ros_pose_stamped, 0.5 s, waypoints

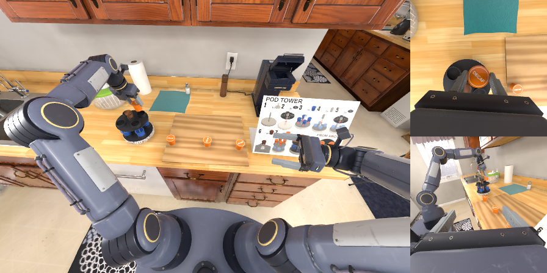R 333 -216 1163, 26 95 -18, 96 -28 -7, 110. L 603 408 1110, 29 -4 -96, -14 -99 0, 50. Base. Camera 49 7 1547, 63 5 -77, 8 -100 0
right_pose: {position: {x: 0.3329, y: -0.2164, z: 1.1629}, orientation: {x: -0.629, y: -0.442, z: -0.495, w: 0.406}}
right_gripper: {position: 0.1100}
left_pose: {position: {x: 0.6028, y: 0.4078, z: 1.1099}, orientation: {x: 0.986, y: -0.071, z: 0.147, w: 0.012}}
left_gripper: {position: 0.0498}
base: {forward: 0.0000, left: 0.0000, turn_left: 0.000}

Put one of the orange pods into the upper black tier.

right_pose: {position: {x: 0.3323, y: -0.2168, z: 1.1630}, orientation: {x: -0.628, y: -0.442, z: -0.495, w: 0.406}}
left_pose: {position: {x: 0.6037, y: 0.4089, z: 1.0942}, orientation: {x: 0.986, y: -0.070, z: 0.149, w: 0.015}}
left_gripper: {position: 0.0472}
